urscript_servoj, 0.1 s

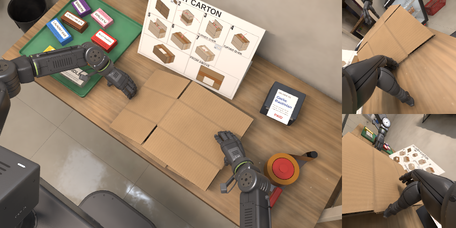R joints 40 62 -58 96 108 -34 -51, 524 -230 103, 18 25 -95, 54 78 31, 81, tips 15 -8 104, 18 89 104, 3 90 105, -11 90 102, -24 88 86. L joints 55 45 -76 72 106 -56 -74, 523 214 13, 1 3 -100, -9 100 3, 81, tips 13 10 103, 18 -87 104, 3 -88 105, -11 -91 102, -24 -88 86. Torso joints 765. Base. Camera 188 -262 1182, 30 21 -93, 58 -82 0
servoj([0.6999, 1.0886, -1.0055, 1.6686, 1.8766, -0.5881, -0.8906]) # right
rq_move(0) # right
set_thumb([0.015, -0.008, 0.104]) # right
set_index([0.018, 0.089, 0.104]) # right
set_middle([0.003, 0.090, 0.105]) # right
set_ring([-0.011, 0.090, 0.102]) # right
set_little([-0.024, 0.088, 0.086]) # right
servoj([0.9566, 0.7835, -1.3245, 1.2507, 1.8479, -0.9812, -1.2965]) # left
rq_move(0) # left
set_thumb([0.013, 0.010, 0.103]) # left
set_index([0.018, -0.087, 0.104]) # left
set_middle([0.003, -0.088, 0.105]) # left
set_ring([-0.011, -0.091, 0.102]) # left
set_little([-0.024, -0.088, 0.086]) # left
set_torso([0.765])
set_base([0.000, 0.000, 0.0000])

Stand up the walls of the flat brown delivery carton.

servoj([0.7882, 1.0987, -1.0612, 1.7564, 1.7763, -0.5714, -0.7057]) # right
rq_move(34) # right
set_thumb([0.024, 0.010, 0.107]) # right
servoj([0.9602, 0.7721, -1.3320, 1.2464, 1.8408, -0.9849, -1.2891]) # left
set_index([0.018, -0.089, 0.104]) # left
set_middle([0.004, -0.102, 0.102]) # left
set_base([0.000, 0.000, -0.0003])
